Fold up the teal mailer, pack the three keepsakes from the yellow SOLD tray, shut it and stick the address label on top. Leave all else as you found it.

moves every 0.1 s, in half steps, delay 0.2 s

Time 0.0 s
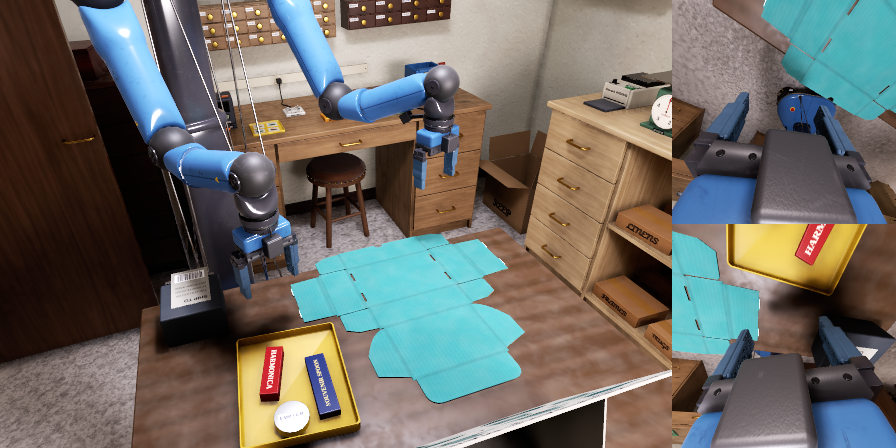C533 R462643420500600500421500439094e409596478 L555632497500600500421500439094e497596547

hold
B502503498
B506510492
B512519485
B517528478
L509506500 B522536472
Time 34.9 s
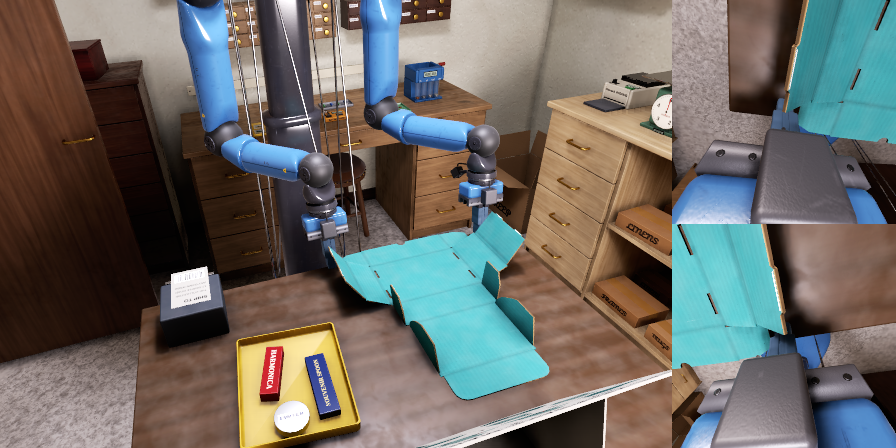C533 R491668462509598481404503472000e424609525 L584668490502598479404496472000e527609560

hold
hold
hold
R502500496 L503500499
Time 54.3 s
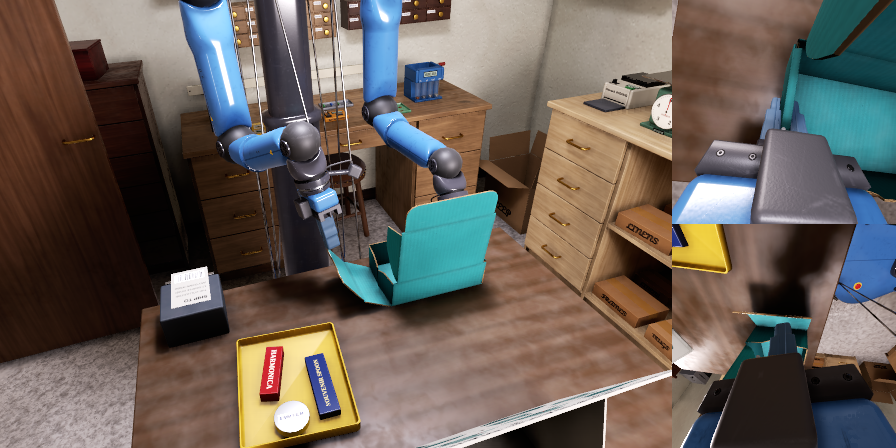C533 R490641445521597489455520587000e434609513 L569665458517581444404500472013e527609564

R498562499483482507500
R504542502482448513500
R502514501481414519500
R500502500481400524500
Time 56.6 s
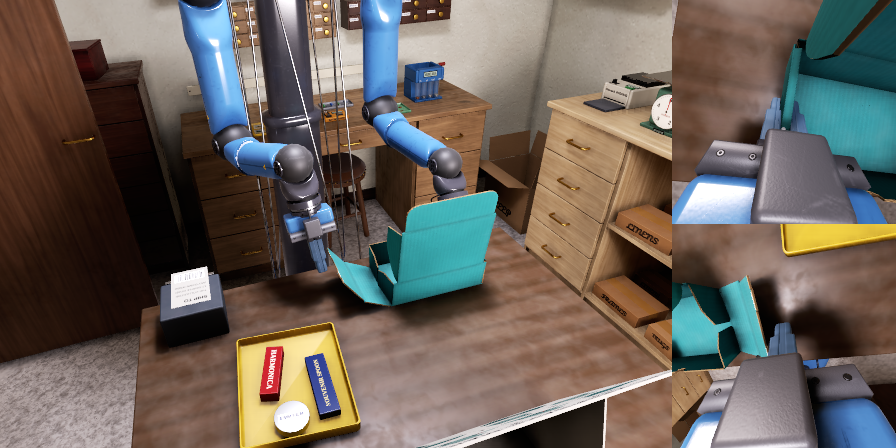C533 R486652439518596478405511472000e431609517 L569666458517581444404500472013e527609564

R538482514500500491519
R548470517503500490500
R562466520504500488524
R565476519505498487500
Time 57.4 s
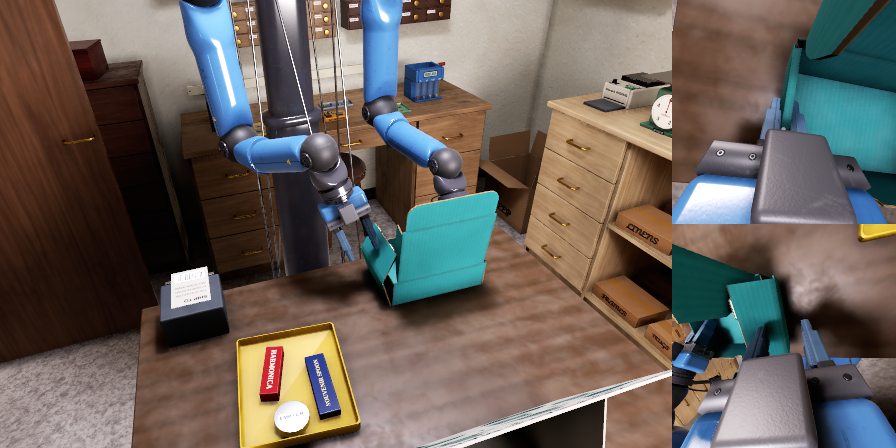C533 R511645445536592484409531473050e436608512 L569666458516581443404500472013e527609564

R520534509501502480500
R507524504500502487500
hold
hold
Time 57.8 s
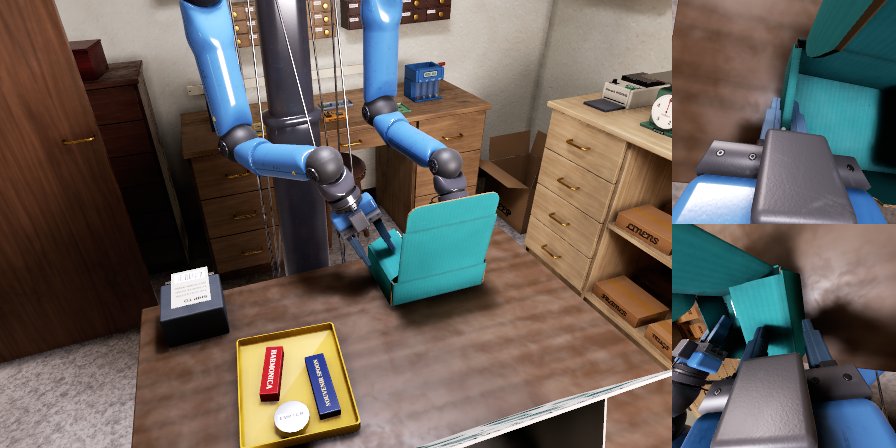C533 R518650447546587485413542475050e436609514 L569666458517581443404500472013e527609564

hold
R508514502495500504500
R515524506490504510500
R514526503482506517500
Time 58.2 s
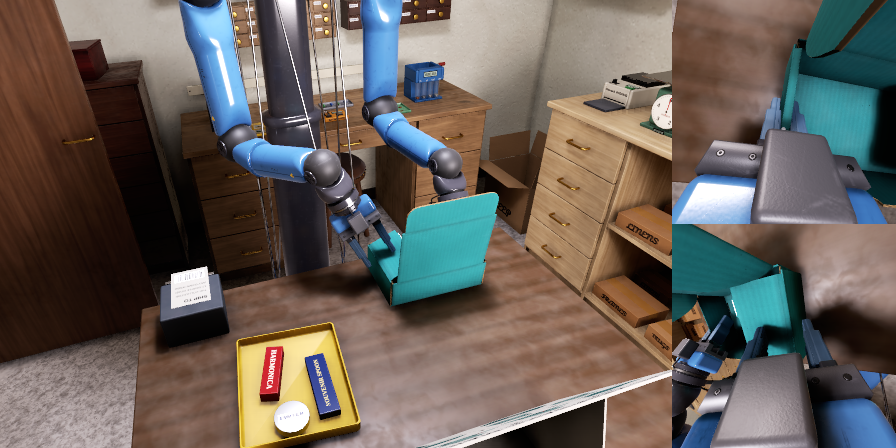C533 R518651448549586485414544475051e435609514 L569666458517581443404500472013e527609564

R513526498477506522500
R511532492473506524500
R508540486472504526500
R506540485473502529500
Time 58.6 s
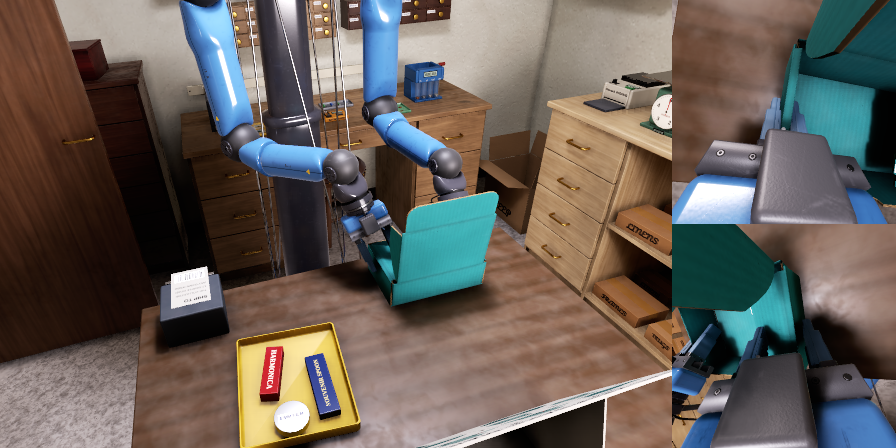C533 R521656448538588473409531474051e437609514 L569666458517581443404500472013e527609564

R503534486474502527469
R495520488473502517500
R488504489474502506460
R483500493486500501500
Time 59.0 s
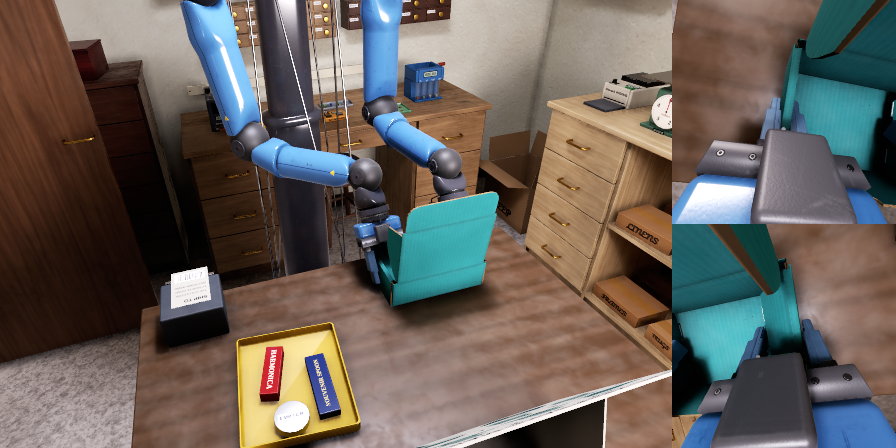C533 R523665445518586452404504472051e443608513 L569666458517581444404500472013e527609564

R482498495496500500500
R487498495
R495500497
hold
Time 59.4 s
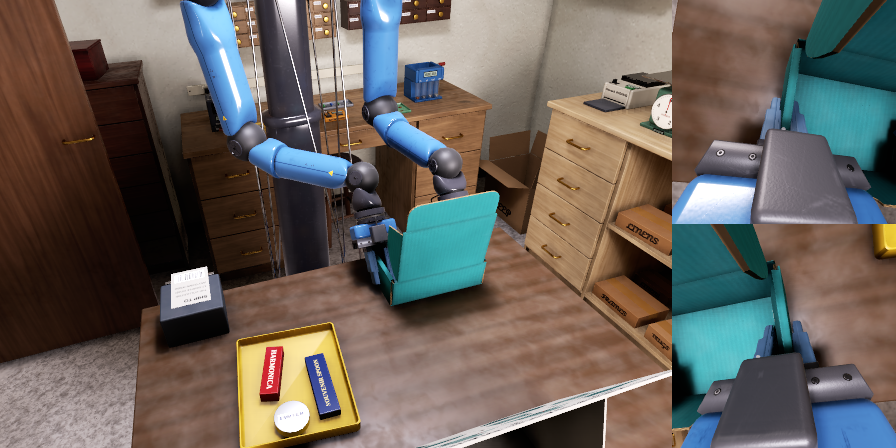C533 R519665443517581444404500472019e441608515 L569665458517581443404500472013e527609564

hold
R502498501500500500493
R500498500500500500493
R500498500500500500493
hold
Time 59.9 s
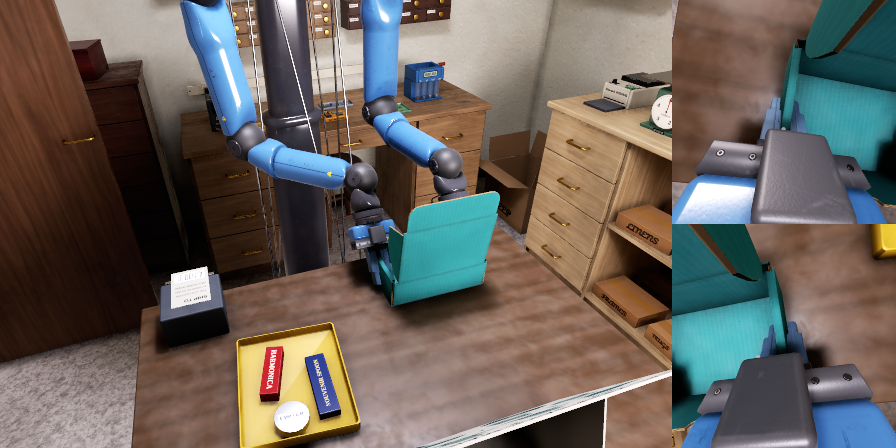C533 R519666443517581444404500472013e440608515 L569666458517581444404500472013e527609563

hold
R502498501
hold
hold
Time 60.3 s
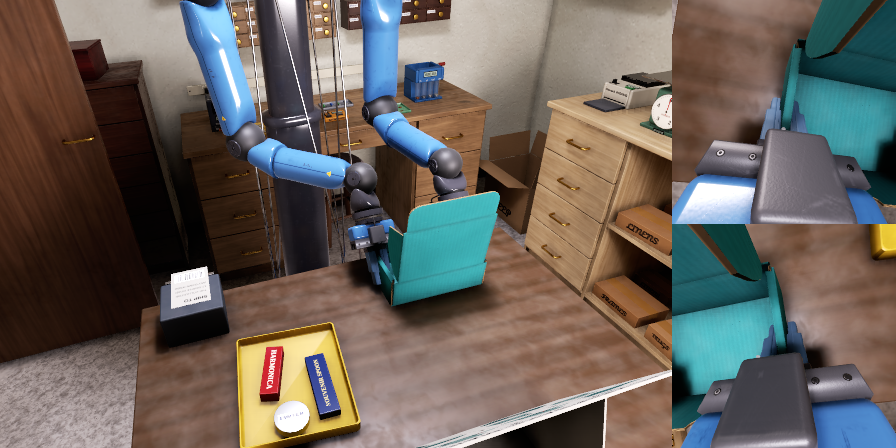C533 R519666443516581444404500472013e440608515 L569666458517581444404500472013e527609563

R498498499500500500510 L501500498501500498510
R495498497499500502500 L505500496
R491498495497500505500 L508498498502500492500
R488498496494500511500 L512498499503500486500
R489500499493500512500 L511500501500500487500
R494502499495500509500 L505502503499500488500
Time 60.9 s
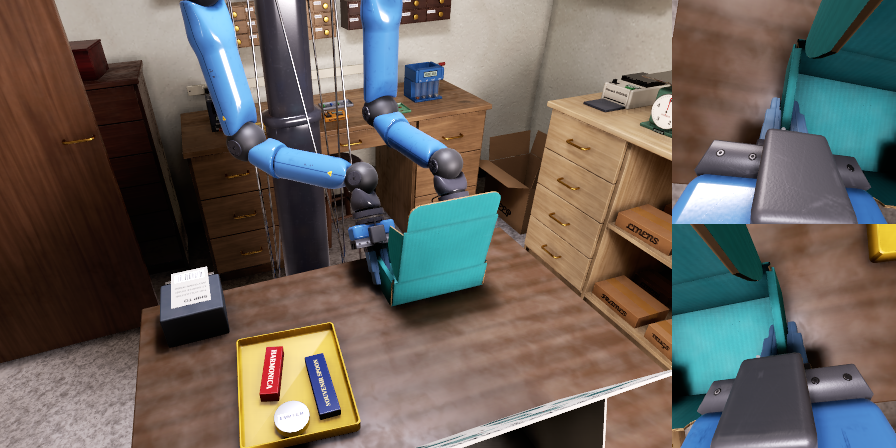C533 R518665442515581443404498472013e440608515 L570665457518581444404502472020e527609563

R496508498495500504500 L503508504
R496514500495500502500 L504514502497500496500
R497520501496498500500 L504520502496500498500
R497526501496498500500 L503528504496500498500
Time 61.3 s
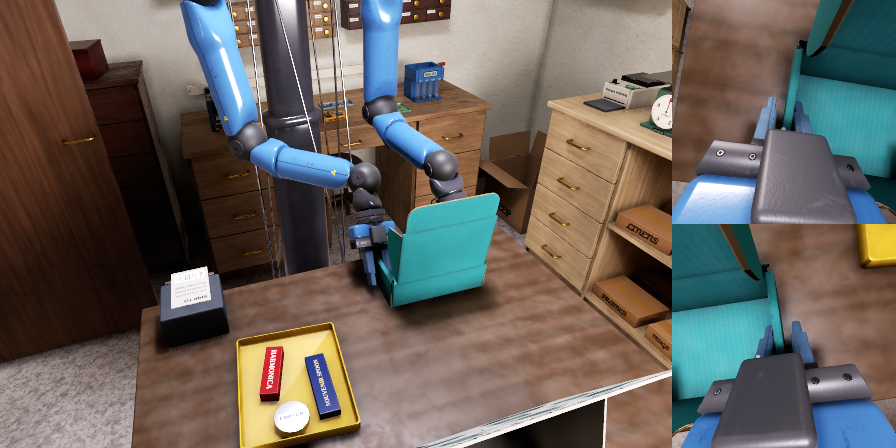C533 R517666442510579440404491472023e441608515 L571666457524579444404509472023e527609564

R495530502496500500500 L503532504496500498500
R495532502495500502500 L502534505496500498500
R495532502 L503534504
L501534503
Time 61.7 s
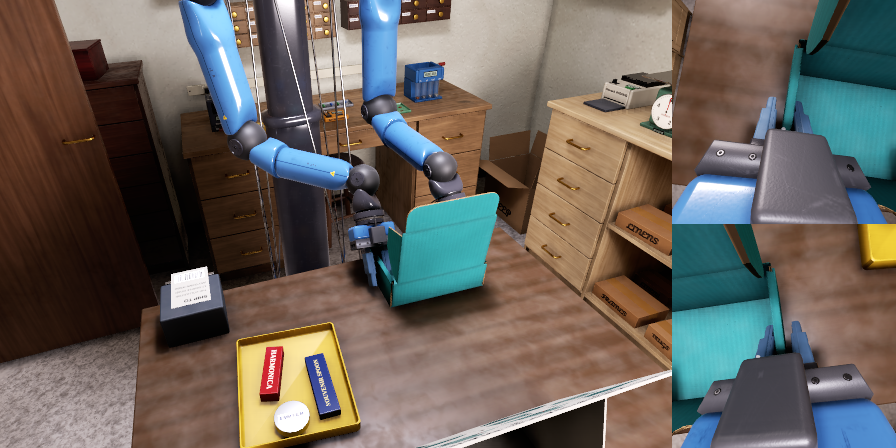C533 R517666442512578439404492471023e442608515 L571666457525578442404509472023e527609563

R494530499492502502500
R495528497490502501500
hold
hold
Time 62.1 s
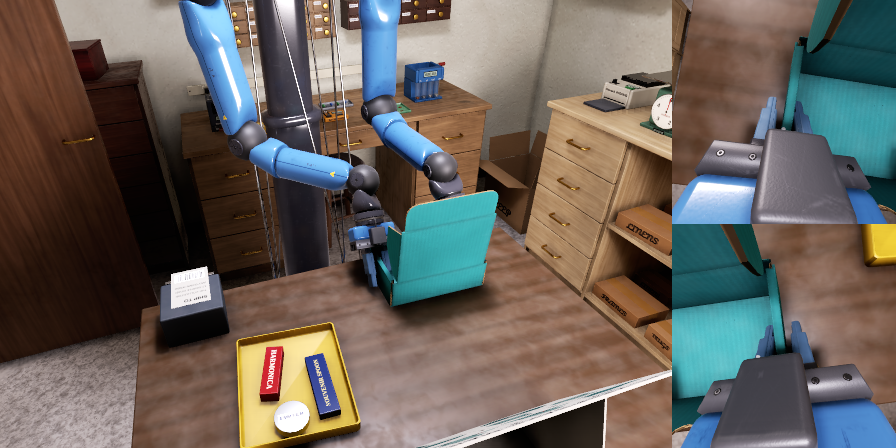C533 R518667442512579440405493471023e442608514 L570666457524578443404509473023e527609563

hold
hold
hold
hold
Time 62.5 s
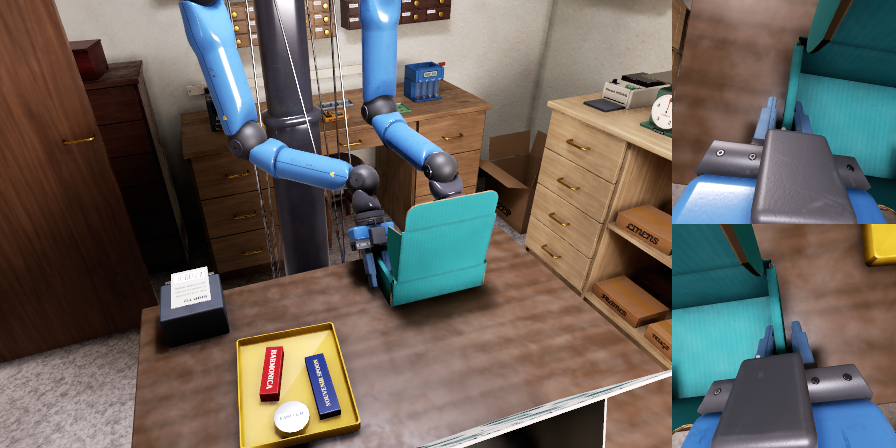C533 R518667442512579440405493471023e442608514 L570667457524578443404509473023e527609563

hold
hold
hold
hold
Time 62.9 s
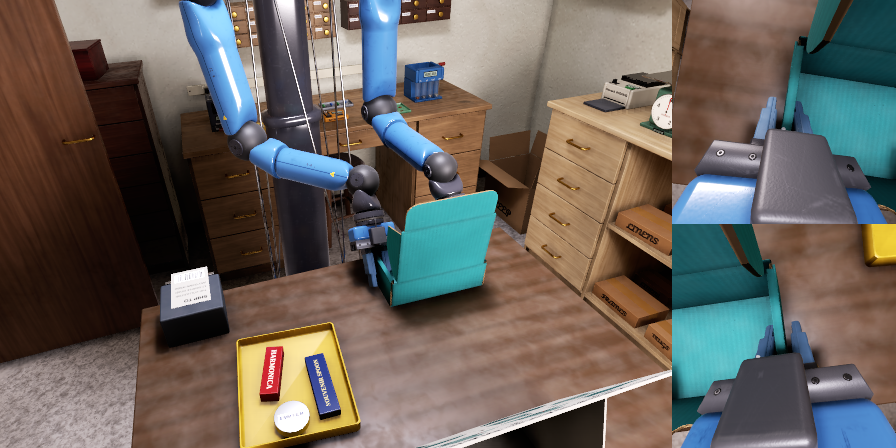C533 R518667442512579440405493471023e442608515 L570667457524578443404510473023e527609563

hold
R492530498 L504532502492498498500
R492534498488502501500 L505536503490498497500
R492536498 L505538503
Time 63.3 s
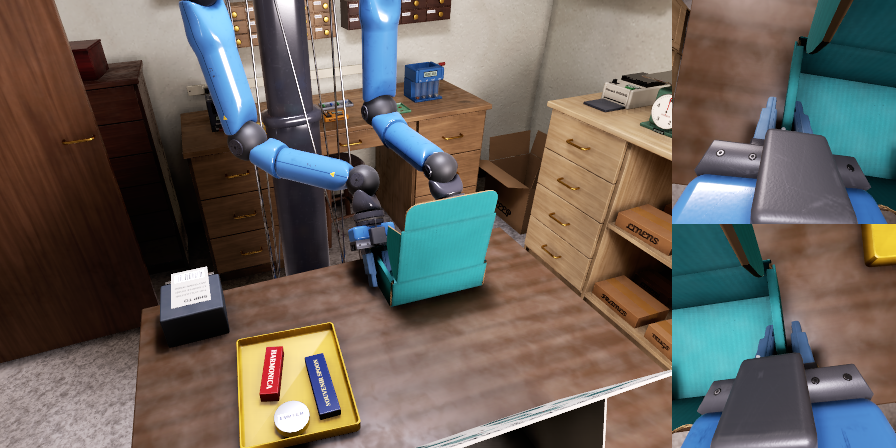C533 R518667442512579440405493471023e442608515 L570667457524578443404510473023e527609563

R490540497487502502500 L504542505492500498500
hold
R492540498 L504542502
hold
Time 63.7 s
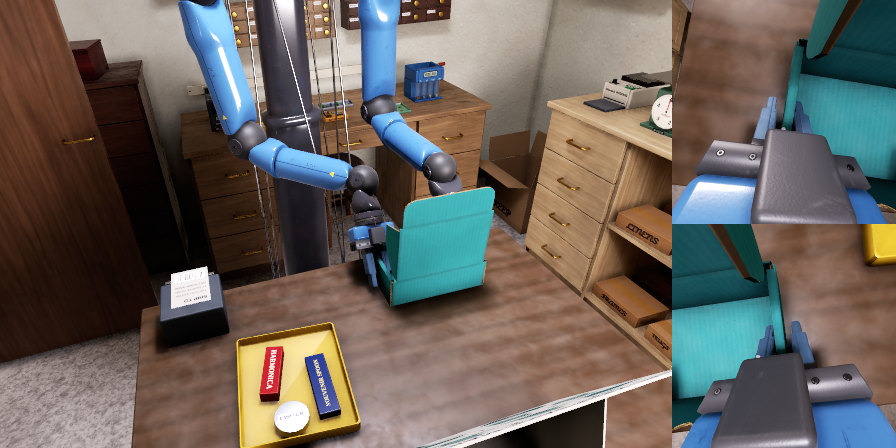C533 R518667442513578439405493471023e442608515 L570667457524577442404509472023e527609563

hold
R496518498497502496500 L499520502496498507500
R499492502507504490500 L495496502502498517500
R501456510512504495500 L491458509508500515500
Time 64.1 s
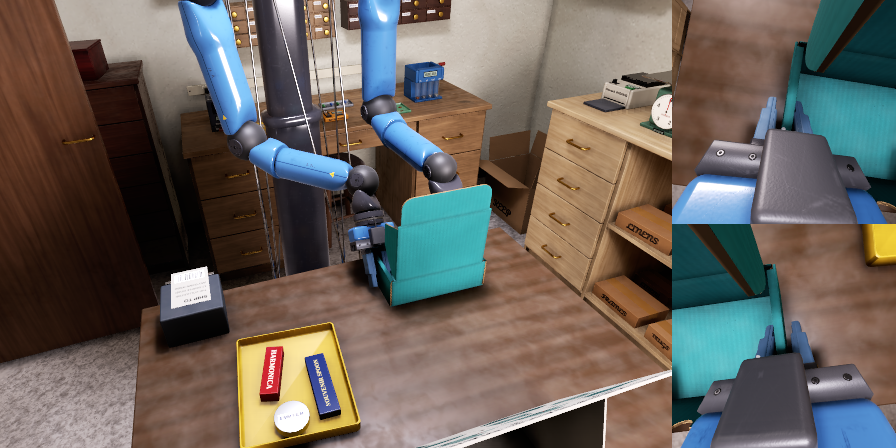C533 R518667442513579440405493471023e442608514 L570667457524578442404509472023e527609563

R500422521516500500500 L486422517512500511500
R495412522517500502500 L485410519514500508500
R495418513514500503500 L492416511515500506500
R498452504508500502500 L498452504
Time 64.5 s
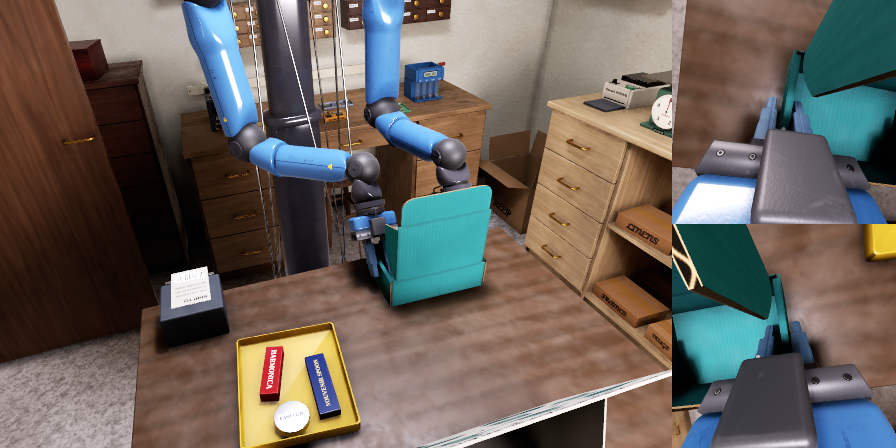C533 R518658445514586450404500472023e440609515 L569659459515585450404500472023e528610562

R504486497 L501488498
R504502497502500501500
hold
hold
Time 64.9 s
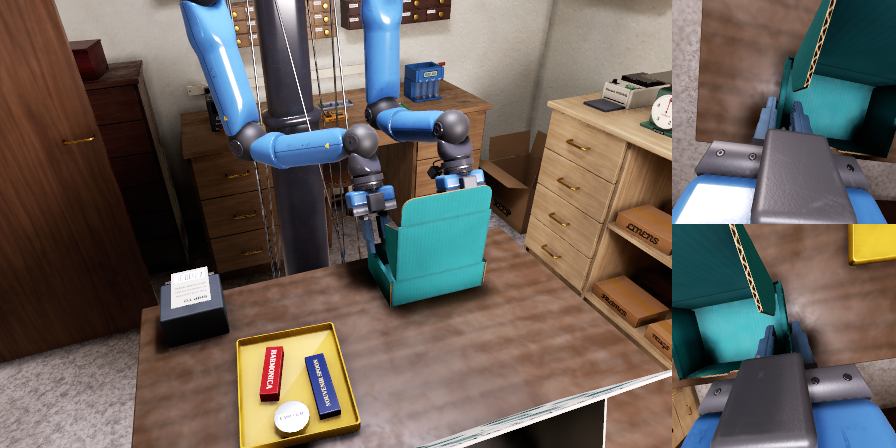C533 R517647447513589456404500472023e442608513 L568647461513589456404500472023e529609559

hold
hold
hold
R500502500 L499500502
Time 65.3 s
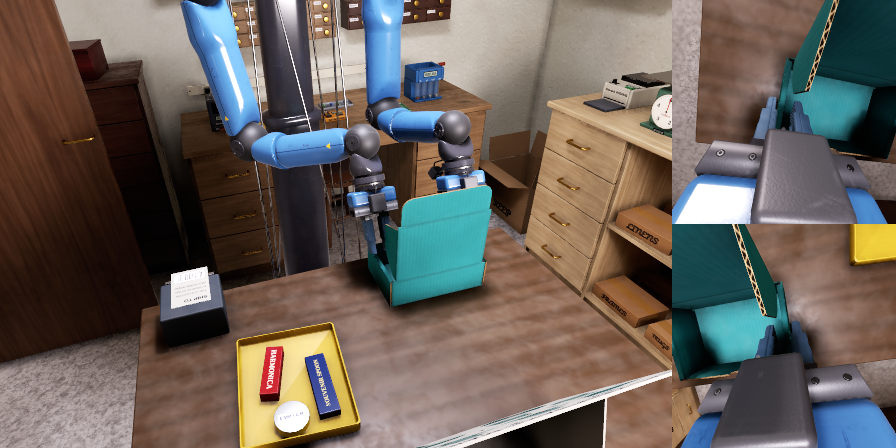C533 R518647446513589457404500472023e443608513 L568647461513589456404500472023e529609559

L498500504
R499502502
hold
hold
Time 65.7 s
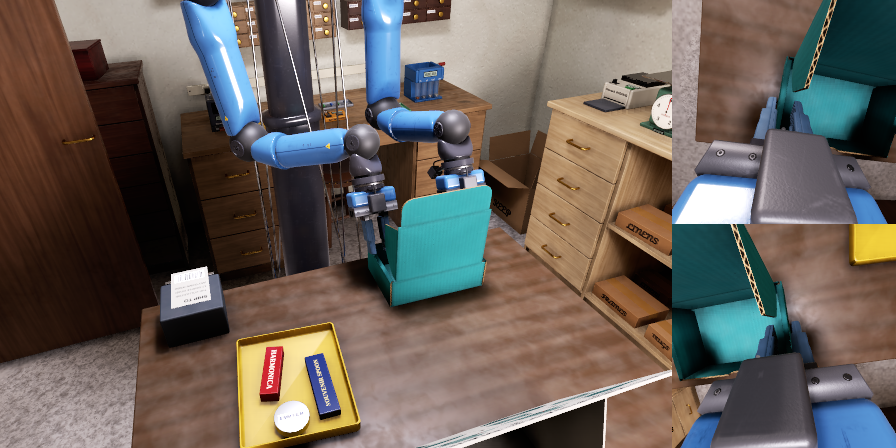C533 R518647446513589457404500472023e443608513 L567647461513589456404500472023e529609559

R456506492500504500523 L506488506502500501500
R413510480502508501500 L515478515500500504500
R408510464504508500500 L533480536499500511500
R419510447503510499500 L551488557500500513500
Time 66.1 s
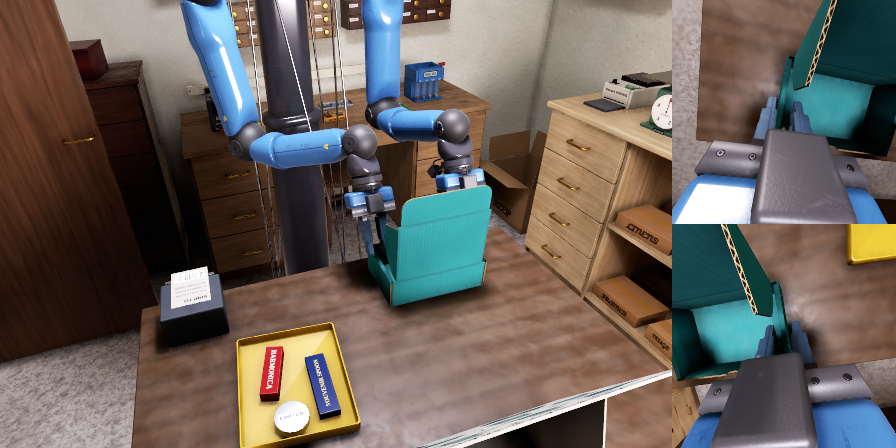C533 R514647446512589457404500473023e440608514 L568646462512589457404500472023e529609559

R425510432502510501500 L561490564499502515500
R432510425504510502500 L562492565498502517500
R433510418504510502500 L563494564498500517500
R433510418502510501500 L557494558499500515500
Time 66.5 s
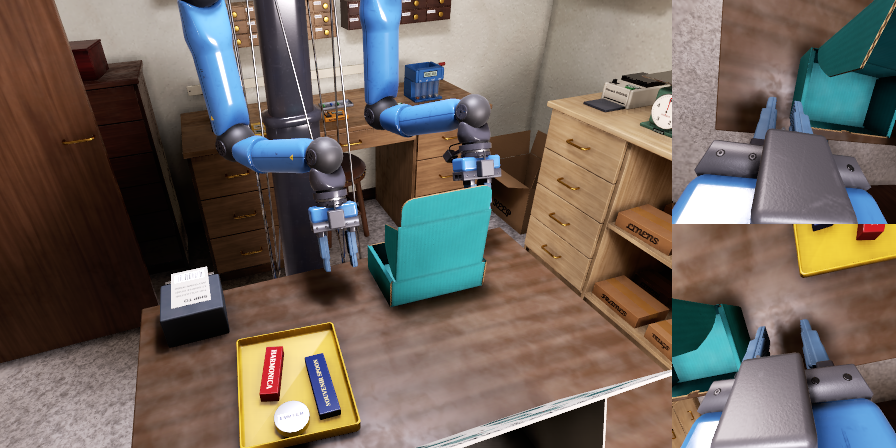C533 R496649437510590458402501479046e434609516 L576642471505590456404492472023e528609560

R433510418502510501500 L533494536500500509500
R432510416502510501500
R441508411502510501500
R450506407502510501500
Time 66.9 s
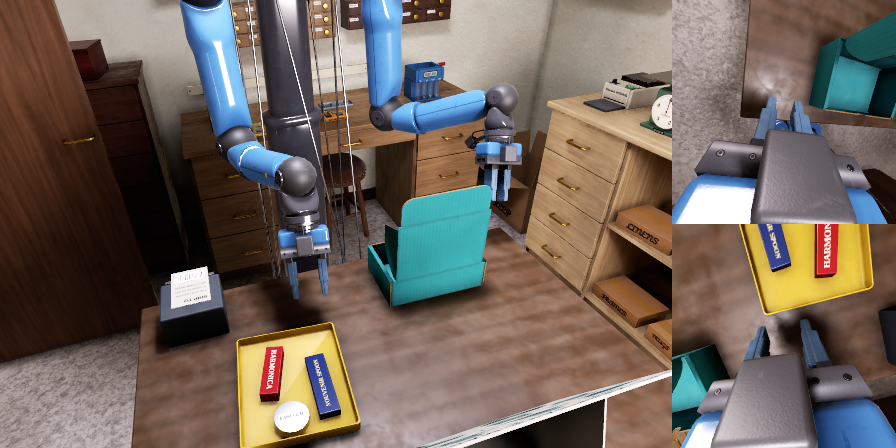C533 R481652419506591460401501487046e435608509 L589640484494588454406479473023e531609557

R459506403504510502500
R467508405504510502500
R477514429
R488520459500504500500
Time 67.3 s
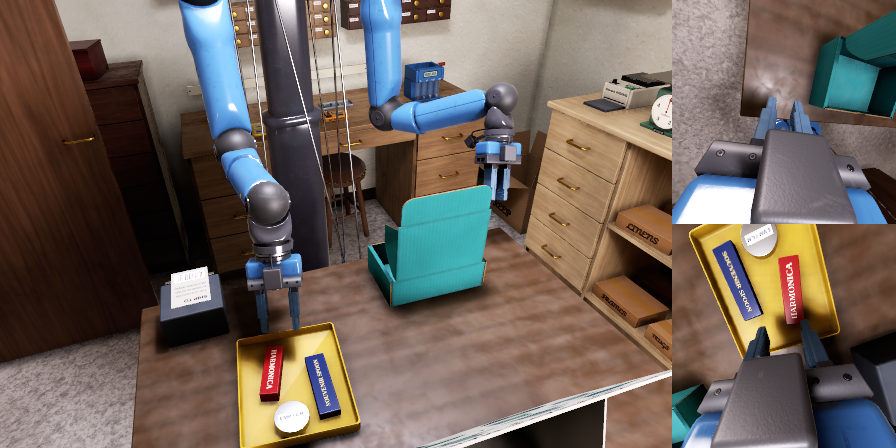C533 R467654396503593462400501495046e438604493 L589640484494589454406479473023e531609557

R495514484
hold
hold
hold
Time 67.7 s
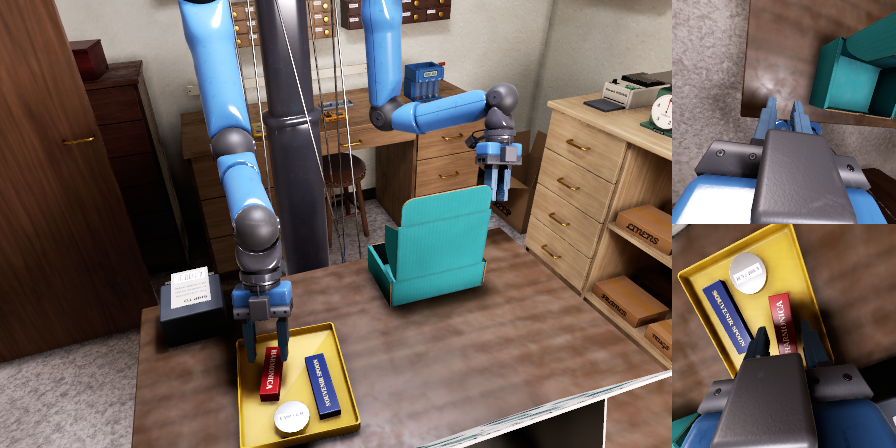C533 R464658385501593463400501499046e440600483 L589640484494589454406479473023e531609557

hold
hold
R501500498 L503500499
R503500499
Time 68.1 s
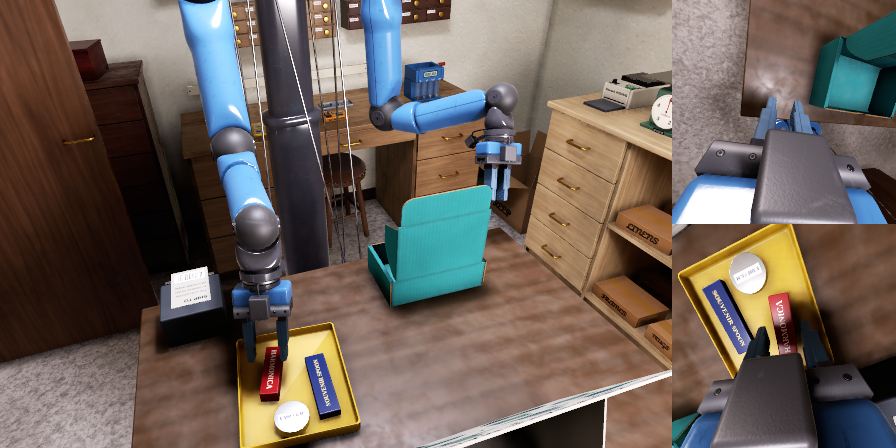C533 R464657386501593463400501499046e440600484 L589640484494589454406479473023e531609557

hold
hold
hold
R500532500
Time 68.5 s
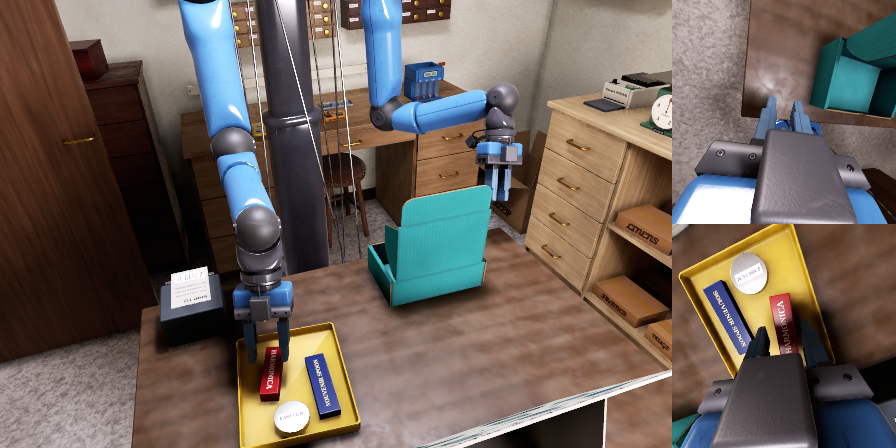C533 R464657385501593463400501499046e440600483 L590640484494589454406479473023e531609557

R500560500500500500479
R500550500
R500526500
R500512500
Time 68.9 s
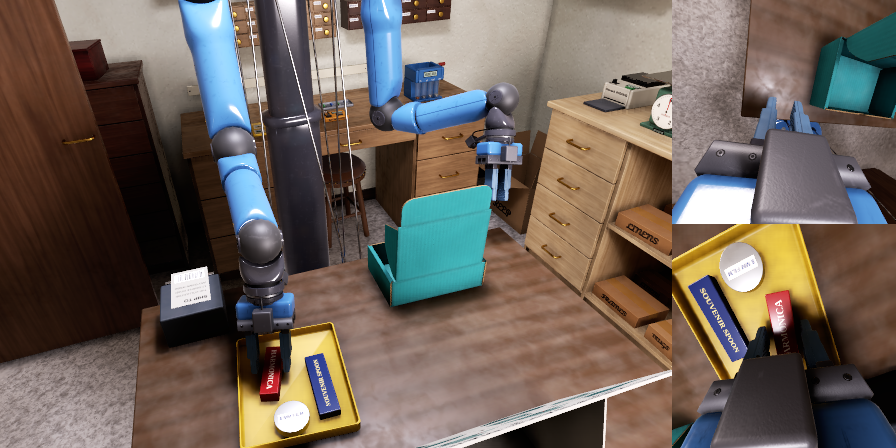C533 R464664385501593463400501499046e440599483 L590640484494589454406479473023e531609557

hold
hold
hold
hold
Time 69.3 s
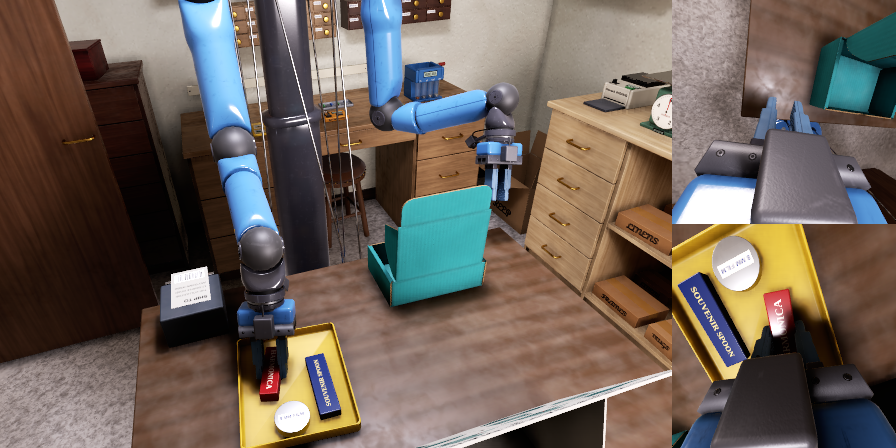C533 R464668385501593463400501499031e440599482 L590640484494589454406479473023e531609557

hold
R503466506500498500500
R507436517
R516446538500498500500
R526472562500496500500
R535486582499494502500
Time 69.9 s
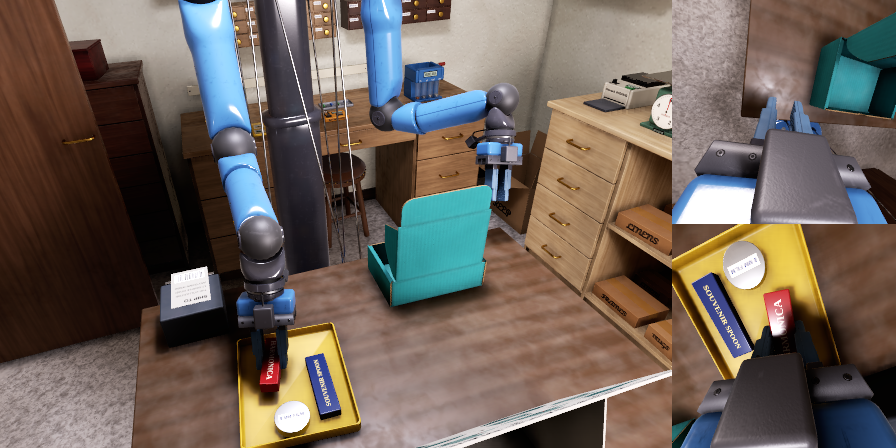C533 R465661387501593463400500498031e440600485 L590641484494589454406479473023e531609557

R540490594500492500500
R543490598500494500500
R545490597500494500500
R552490594500492500500
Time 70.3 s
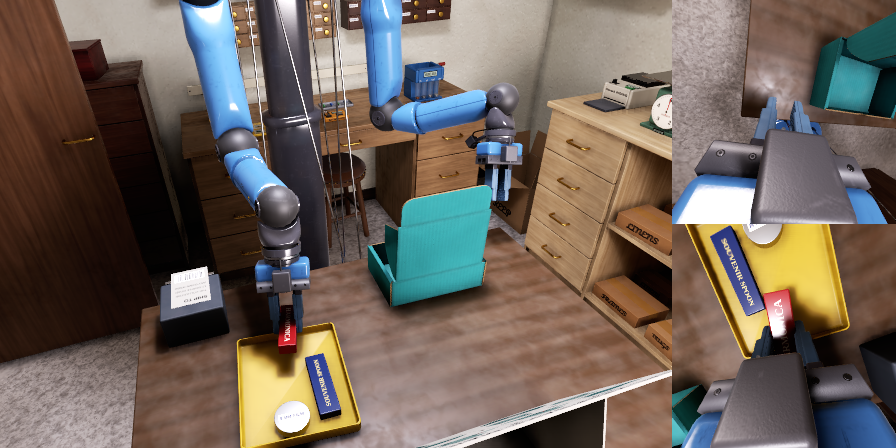C533 R472657404503593463400500493031e438606499 L590640484494589454406479473023e531609557

R558490590501492498500
R564488584501494498500
R571488579501494498500
R574488578502492501500
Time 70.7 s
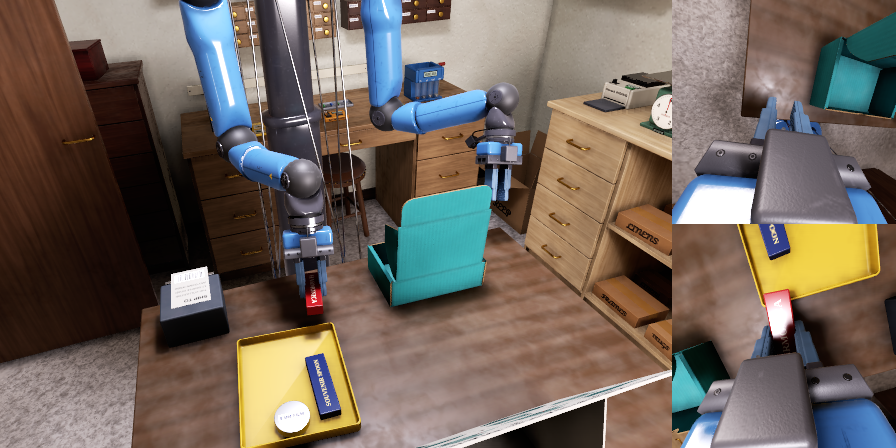C533 R484654425504593463401500488031e435608512 L590640484494589454406479473023e531609557

R576486577500492500500
R576486577501492498500
R575486576501492498500
R576486577501494498500
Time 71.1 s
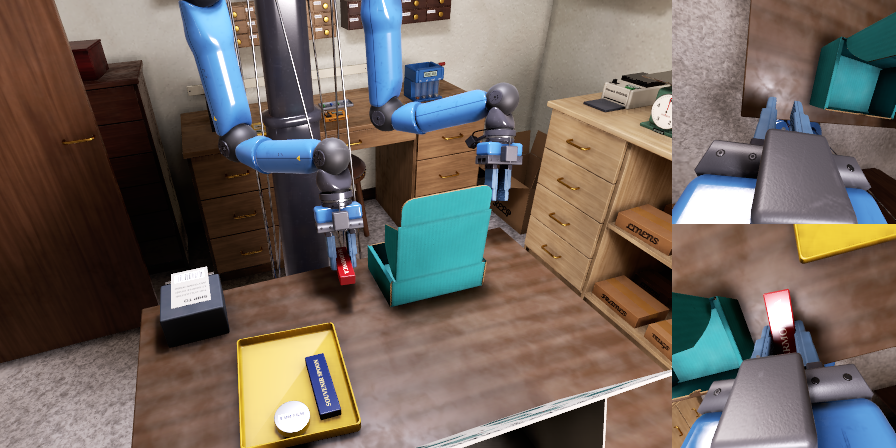C533 R500651443506593463401500483031e436609515 L590640484494589454406479473023e531609557

R574486574500494500500
R565488553502494501500
R556490523503494499500
R541494479501494498500
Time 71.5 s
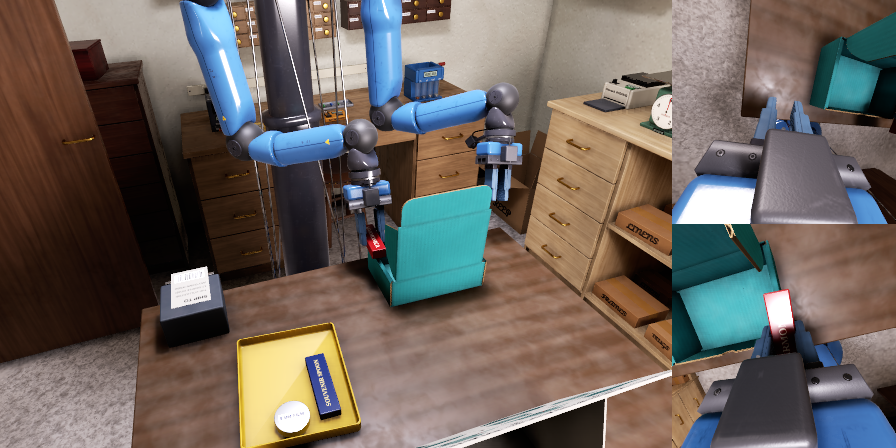C533 R516648460508592463402500478031e441608516 L590640484494589454406479473023e531609557

R527498446500496500500
R514506440500496500500
R509512450
R503508474
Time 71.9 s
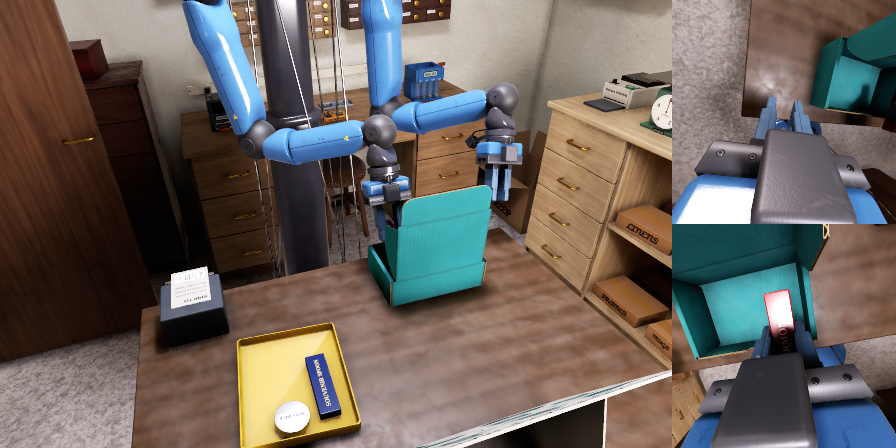C533 R525647459510593464403500474031e449606512 L590640484494589454406479473023e531609557

hold
R499498502
hold
R500500500
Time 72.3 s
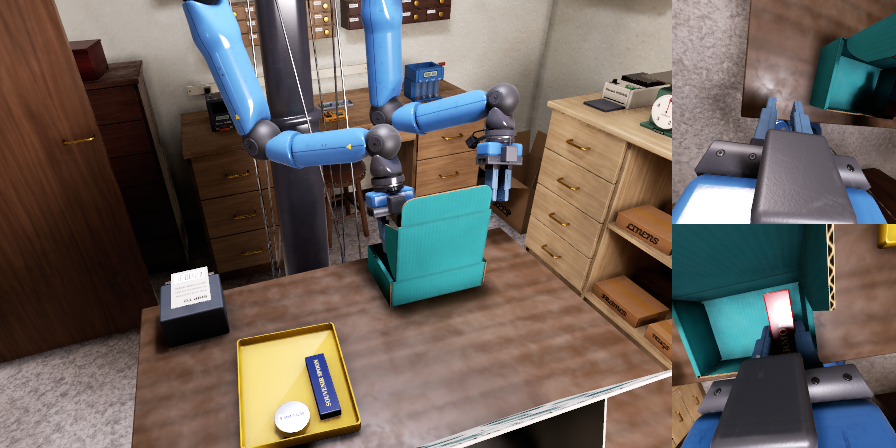C533 R527649450510593464404500473031e451605509 L590641484494589454406479473023e531609557

hold
R502520496
R502554492
R503572490
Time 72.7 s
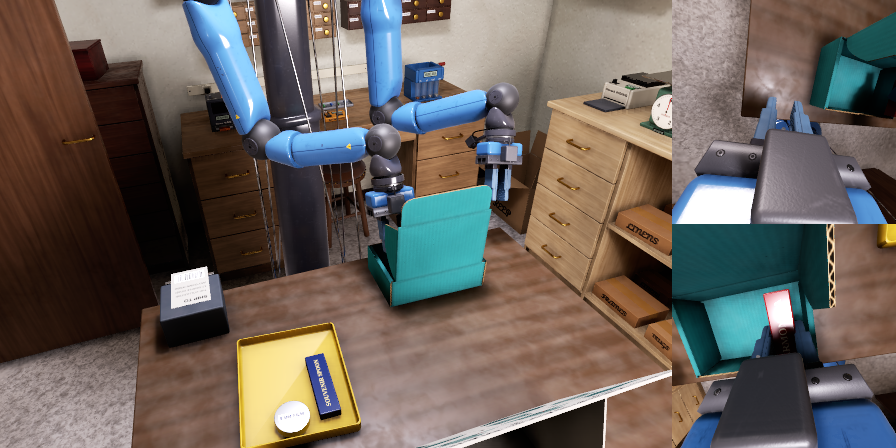C533 R527649450510593464404500473031e451605509 L590640484494589454406479473023e531609557

R502570492
R501554494
R502534496
R500516500500500500510
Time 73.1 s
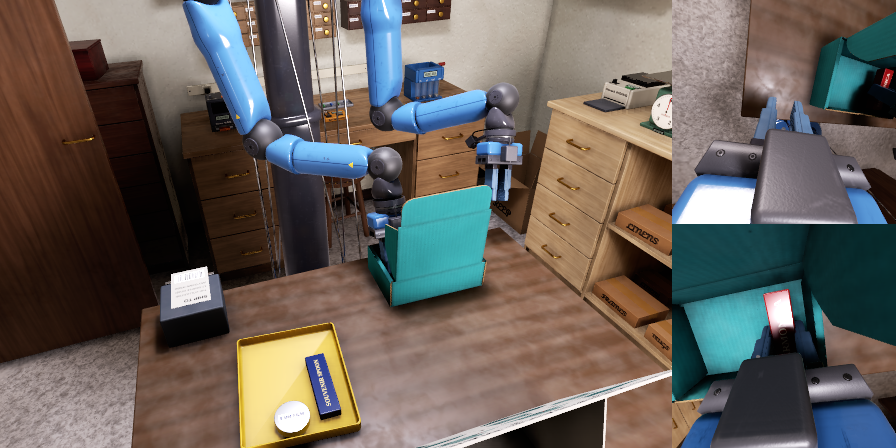C533 R527663448510593464404500473031e452605508 L590640484494589454406479473023e531609557

R499504502500500500507
hold
hold
hold
